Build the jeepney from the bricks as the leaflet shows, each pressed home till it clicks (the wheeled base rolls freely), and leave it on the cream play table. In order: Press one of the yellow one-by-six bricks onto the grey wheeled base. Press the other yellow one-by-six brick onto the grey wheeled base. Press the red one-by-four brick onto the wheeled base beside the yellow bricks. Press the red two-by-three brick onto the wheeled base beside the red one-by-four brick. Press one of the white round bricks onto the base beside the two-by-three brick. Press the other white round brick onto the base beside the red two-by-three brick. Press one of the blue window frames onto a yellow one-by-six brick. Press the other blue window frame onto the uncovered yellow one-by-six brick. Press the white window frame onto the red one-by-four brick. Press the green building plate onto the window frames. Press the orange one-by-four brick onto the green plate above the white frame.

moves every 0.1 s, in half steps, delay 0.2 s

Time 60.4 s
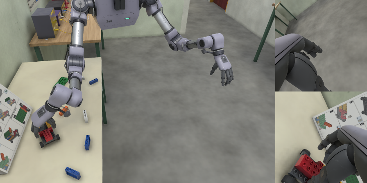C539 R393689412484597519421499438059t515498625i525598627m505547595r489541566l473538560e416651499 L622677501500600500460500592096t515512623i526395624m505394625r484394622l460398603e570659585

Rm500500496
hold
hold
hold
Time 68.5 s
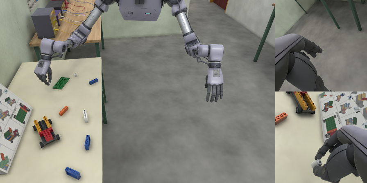C539 R364684501500600500473500404003t514533624i521558625m505544563r488542556l472539551e397655599 L598677467500600500511500599096t515512623i526395624m505394625r484394622l460398603e596659566

hold
hold
R500502500
B500499501
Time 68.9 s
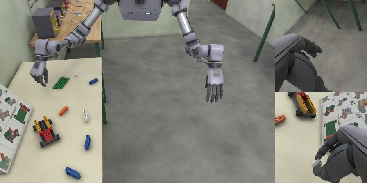C539 R363684499500600500477500403003t514533624i521558625m505544563r488542556l472539551e397654596 L598677468500600500511500599096t515512623i526395624m505394625r484394622l460398603e596659566

B503495508
B508486521
B513477535
B518468549
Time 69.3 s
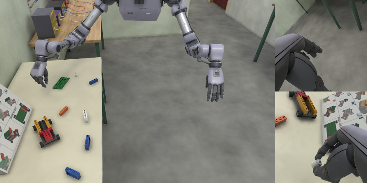C539 R364685494500600500479500402003t514533624i521558625m505544563r488542556l472539551e395654592 L601677469500600500508500600096t515512623i526395624m505394625r484394622l460398603e595659567

B522461560
Rt504511497m500501500r500501500l500501500 B525456568
B528453573
B528453573
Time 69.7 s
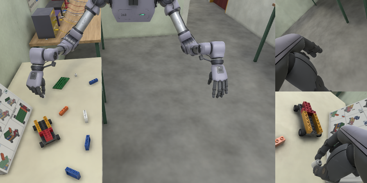C539 R372685464500600500496500400003t515533624i521558625m505545563r488542556l472540551e386654566 L609677479500600500491500600096t515512623i526395624m505394625r484394622l460398603e587659575

B528453572
B525457567
B521463557
B517470546
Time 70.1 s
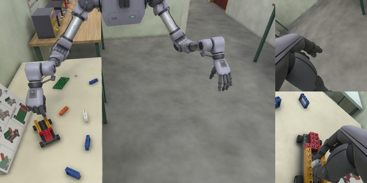C539 R388684428500600500517500401004t516533624i521558625m505545563r488543556l472540551e381654531 L617677493500600500470500595096t515512623i526395624m505394625r484394622l460398603e576659582

B512481533
B508492520
hold
hold
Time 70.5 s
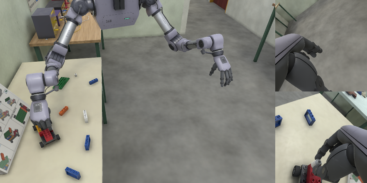C539 R401684411500600500528500404004t516533624i521558625m505545563r488543556l472540551e383654513 L621677500500600500460500592096t515512623i526395624m505394625r484394622l460398603e570659585

hold
hold
hold
hold
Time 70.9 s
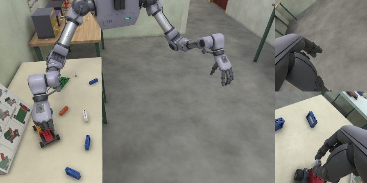C539 R401684412500600500528500404004t516533624i521558625m505545563r488543556l472540551e383654513 L621677501500600500460500592096t515512623i526395624m505394625r484394622l460398603e571659585

hold
hold
hold
hold
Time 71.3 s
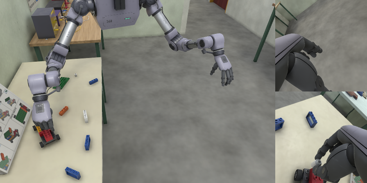C539 R401684412500600500528500404004t516533624i521558625m505545563r488543556l472540551e383654513 L622677501500600500460500592096t515512623i526395624m505394625r484394622l460398603e571659585

R498510501t501511497
R496520501
R494526499
R496524501
R497516500
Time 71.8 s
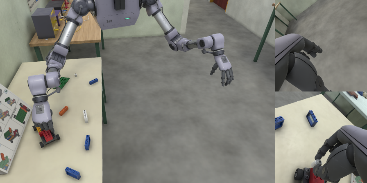C539 R401687412500600500528500404003t514533624i521558625m505545563r488543556l472540551e383655514 L622677501500600500460500592096t515512623i526395624m505394625r484394622l460398603e571659585

hold
hold
hold
R501510502
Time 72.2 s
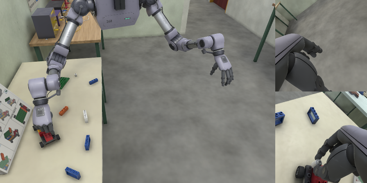C539 R400690412500600500528500404003t514533624i521558625m505545563r488543556l472540551e383655514 L622677501500600500460500592096t515512623i526395624m505394625r484394622l460398603e571659585

R501520502
R501524502
R500522500
R499516498
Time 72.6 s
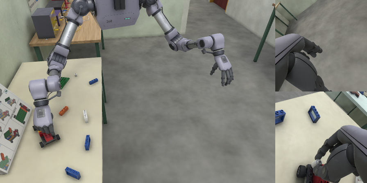C539 R400693412500600500528500404003t514533624i521558625m505545563r488543556l472540551e384656515 L622677501500600500460500592096t515512623i526395624m505394625r484394622l460398603e571659585

R499510498t504511497
R499506498
R500506500
R500506500
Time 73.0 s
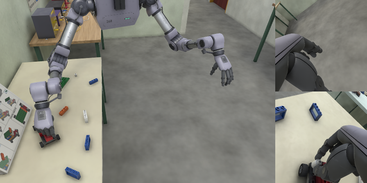C539 R400696412500600500528500404003t515533624i521558625m505545563r488543556l472540551e385657515 L622677501500600500460500592096t515512623i526395624m505394625r484394622l460398603e571659585

R498506501
hold
hold
R498502501
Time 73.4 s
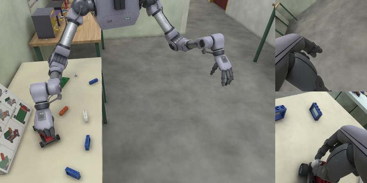C539 R400696411500600500528500404003t516533624i521558625m505545563r488543556l472540551e385657515 L622676501500600500460500592096t515512623i526395624m505394625r484394622l460398603e571659585

R498498501
R500496500
R500494500
hold
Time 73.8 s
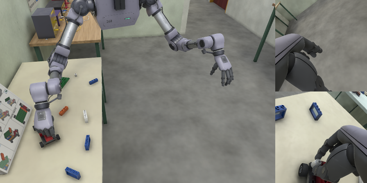C539 R400696412500600500528500404004t516533624i521558625m505545563r488543556l472540551e385657515 L622677501500600500460500592096t515512623i526395624m505394625r484394622l460398603e571659585

R497500500t501511497i499490497
R497504500
R498506501
R500506500
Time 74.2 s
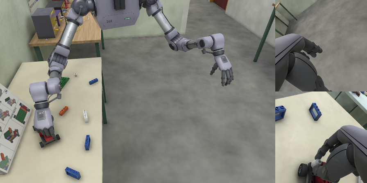C539 R400696412500600500528500404003t515534624i521558626m505545563r488543556l472540551e385656515 L622677501500600500460500592096t515512623i526395624m505394625r484394622l460398603e571659585

R500506500
hold
hold
hold
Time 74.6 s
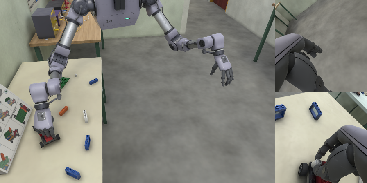C539 R400696412500600500528500404003t515534624i521558626m505545563r488543556l472540551e385657515 L622676501500600500460500592096t515512623i526395624m505394625r484394622l460398603e571659585

R498506501
R498508501
R500510503
R501508502
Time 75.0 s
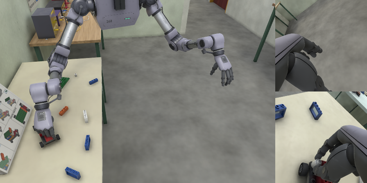C539 R400697412500600500528500404003t515534624i521558626m505545563r488543556l472540551e385657515 L622677501500600500460500592096t515512623i526395624m505394625r484394622l460398603e571659585

R500508503
hold
R498504501
R500502500t502508498i499492497
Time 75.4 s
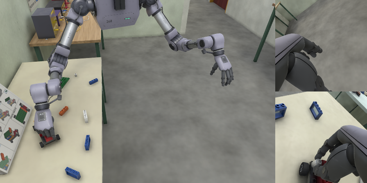C539 R400697412500600500528500404003t515534624i521558626m505545563r488543556l472540551e385657515 L622676501500600500460500592096t515512623i526395624m505394625r484394622l460398603e571659585

Rt501503499i500497499
Rt500499500i500501500
hold
R498502501i500501500
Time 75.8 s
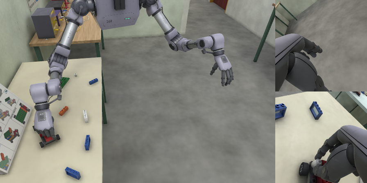C539 R400697412500600500528500404005t515532624i521559626m505545563r488543556l472540551e385657515 L622677501500600500460500592096t515512623i526395624m505394625r484394622l460398603e571659585

Rt500499500i500501500
Rt500497500i500503500
Rt500494500i500506500m500499503r500499503l500499502
Rt500496500i500505500m500499506r500499505l500499504
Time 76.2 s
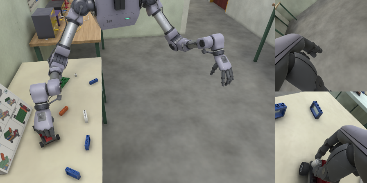C539 R400697412500600500528500404007t514531624i522561626m505545563r488543556l472540551e385657515 L622677501500600500460500592096t515512623i526395624m505394625r484394622l460398603e571659585

Rt500499500i500502500r500499505l500499504
Rm500500506r500499505l500499505
Rm500500505r500499505l500499504
R500496500m500499504r500499504l500499504
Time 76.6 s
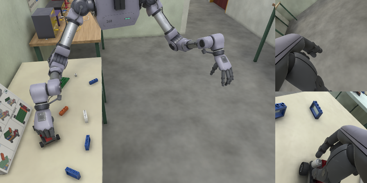C539 R400697412500600500528500404012t514528624i522565626m505544569r488542562l473539556e385657515 L622676501500600500460500592096t515512623i526395624m505394625r484394622l460398603e571659585

R500484500m500499503l500499502
R500472500r500499501
R499462498m500500501
R500458500
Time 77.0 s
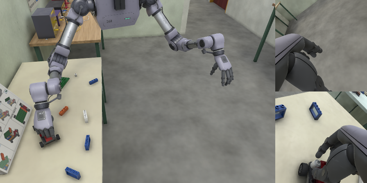C539 R400694412500600500528500404011t515528624i522565626m505543574r489540566l473538559e384656515 L622677501500600500460500592096t515512623i526395624m505394625r484394622l460398603e571659585

R500472500
R500490500
hold
hold
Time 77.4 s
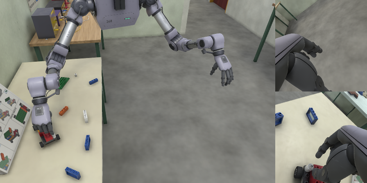C539 R400688412500600500528500404011t514528624i522565626m505543574r489540566l473538559e383654514 L622677501500600500460500592096t515512623i526395624m505394625r484394622l460398603e571659585

R514500505500498500500t500498500i500501500
R530500510500494500500t500496500i500503500
R556502517500490500500i500503500
R578502523500488500500
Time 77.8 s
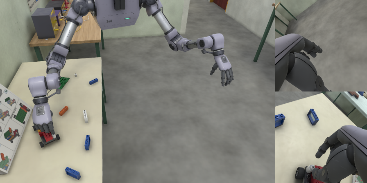C539 R403688413500600500530500404013t514526624i522566626m505543574r489540566l473538559e384656514 L621677501500600500460500592096t515512623i526395624m505394625r484394622l460398603e571659585

R588500529500488500500
R585500528500488500500
R564500521500490500500
R543500513502494499500
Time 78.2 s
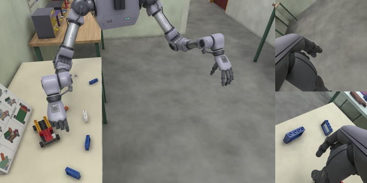C539 R420688418500600500538500407016t514524624i522568626m505543574r489540566l473538559e394662517 L622676501500600500460500592096t515512623i526395624m505394625r484394622l460398603e571659585

R519500505502496499500
R506500501500498500500
hold
hold
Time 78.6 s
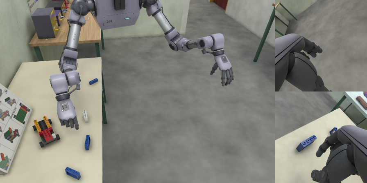C539 R426688420500600500541500409016t514524624i522568626m505543574r489540566l473538559e398663517 L622677501500600500460500592096t515512623i526395624m505394625r484394622l460398603e571659585

hold
B499503495
B498509487
B496516477
B495523467
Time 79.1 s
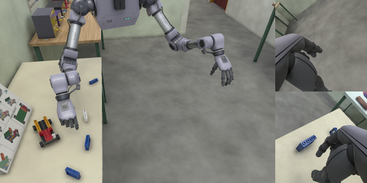C539 R425688420500600500540500408016t514524624i522568626m505543574r489540566l473538559e398663519 L621677500500600500461500592096t515512623i526395624m505394625r484394622l460398603e572659584

B494529458
B493535450
B492540443
B491543437
